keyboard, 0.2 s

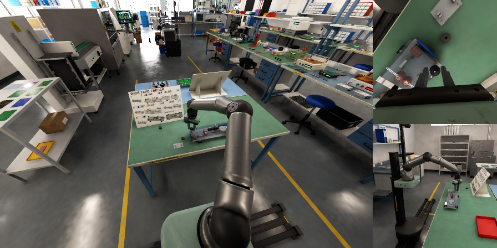R 41 696 672, 0 100 0, -90 0 43, 32. Base. Camera 1566, 0 70 72, 100 0 0

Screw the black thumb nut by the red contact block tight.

> q10 x32
